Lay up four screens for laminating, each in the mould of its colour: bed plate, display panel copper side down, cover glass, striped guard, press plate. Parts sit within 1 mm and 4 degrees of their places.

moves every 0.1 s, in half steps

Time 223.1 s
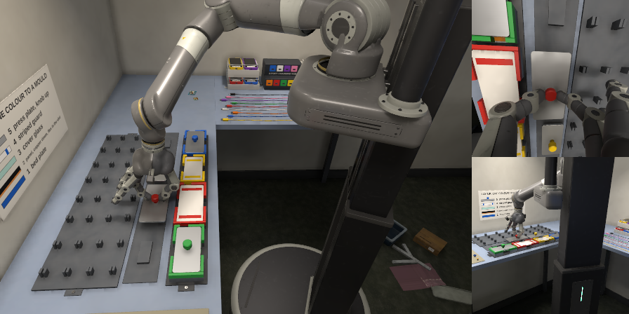C537 R445664419492600499401491494018t500479675i530608670m500521677r470608670e494548495

R570468507i500496502r500492505e526472532
R590488509i500495502r500493504e530486532
R592500509i500494503r500496502e528494528
R582502506e522494522
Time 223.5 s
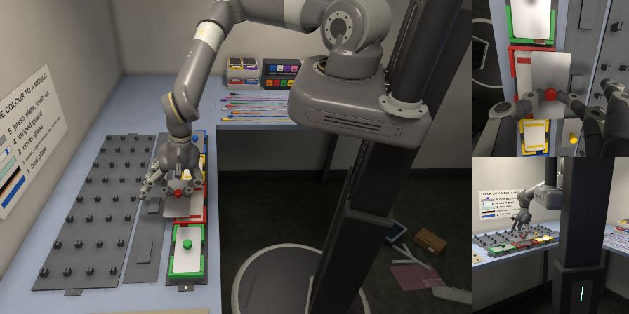C537 R465660421491600499401491494018t500479675i530599674m500521677r470599675e500544502

R560508504i500494503r500498501e513502517
R534508502500498500500
R514506501
R502500500500500498500
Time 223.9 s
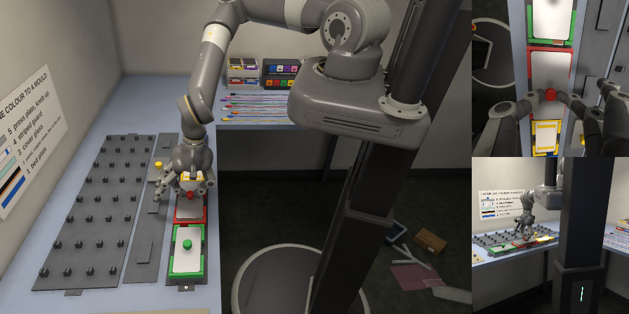C537 R472662421491600499401491493018t500479675i530595676m500521677r470598675e503544504

hold
hold
hold
R502504500
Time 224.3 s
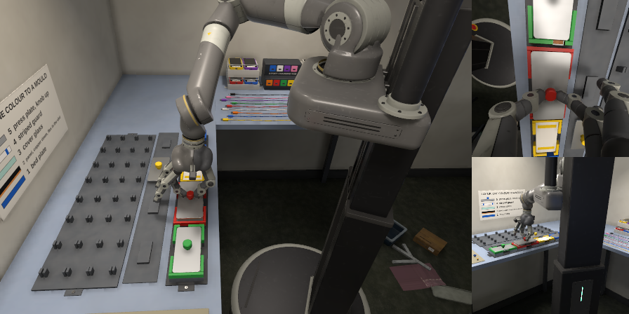C537 R472662421492600499401491493018t500479675i530595676m500521677r470598675e502544504

R502510500498502500500
R502510500
R502508502
R502506500
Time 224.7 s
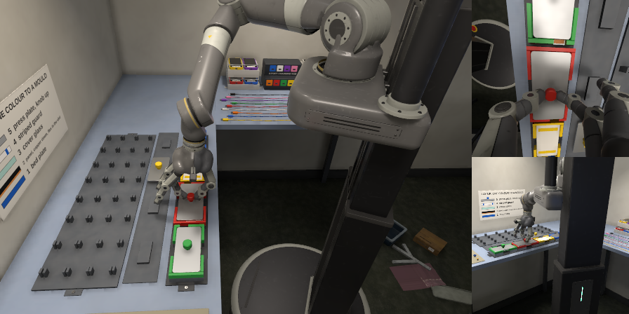C537 R472664421492600498401492494018t500479675i530595676m500521677r470598675e503546504

R500504500
R500502500
hold
hold
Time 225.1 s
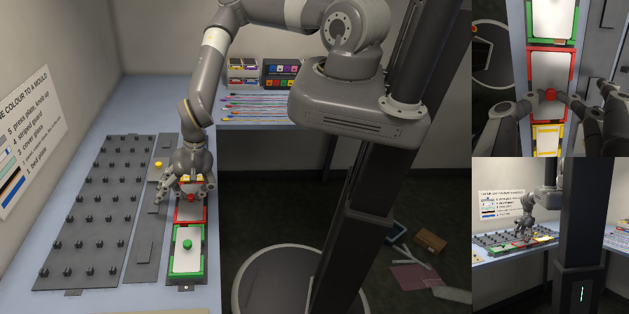C537 R472665421492600498401492494018t500479675i530595676m500521677r470598675e503546504

hold
R500500500t500508498m500487496
R500502500t500503499m500496499
R500502500t500499500m500501500
R500502500t500498500m500502500
R500498500t500497500m500503500
R500490500t500496500m500504500e504500502
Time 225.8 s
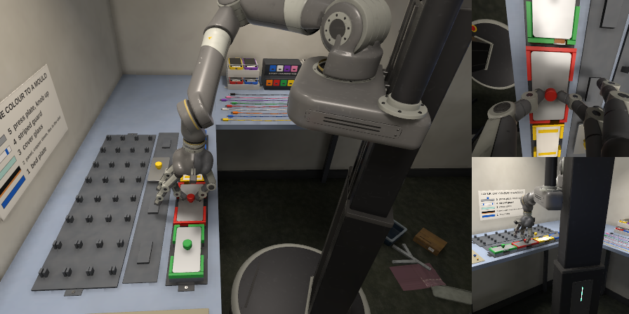C537 R472665421492600498401492494023t500476676i530595676m500523678r470598675e503546504

R500472500t500493500i500515492m500506500r500513492e507484509
R498458506i500519489m500504500r500516490e507466509
R478464530i500519489r500516490e517464517
R456478559i500515489r500515489e532472526
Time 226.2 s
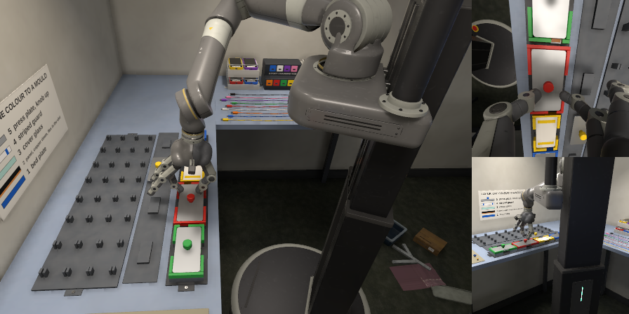C537 R471658422491600498401491494034t500471676i530609669m500528678r470610668e505541506

R444492576500500500500i500512491r500512491e536482529
R440500582i500505495e536494527
R438504582i500505496r500504496e530498522
R440504582502500500500i500505496e523502516
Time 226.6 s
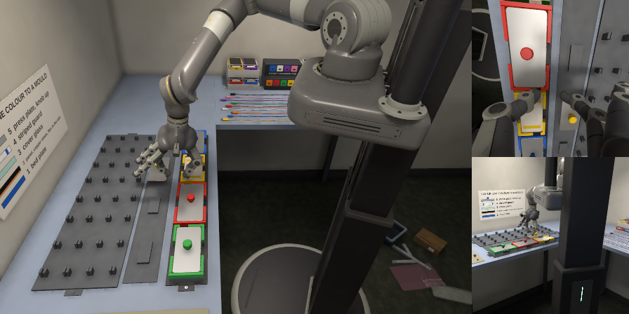C537 R457657441492600498401492494035t500470676i530619662m500528678r470624658e513539512

R440502584i500504497r500501499e523504516
R442506582i500504496r500503497e517512511
R442506576r500503497e511512509
R447510564i500503497r500505496e504514502
